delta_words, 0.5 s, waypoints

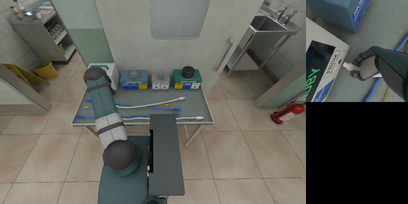R -418 842 716, -70 58 42, 65 76 3, 15, tips 15 30 124, 23 61 125, 5 60 124. Base. Head -90 54. Camera 885, 0 81 58, 100 0 0

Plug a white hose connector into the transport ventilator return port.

R down 2 away 16 tipaway 2 cw 1 tipleft 1 close 14t502519494i499488496m500492497 B500500500 E501500
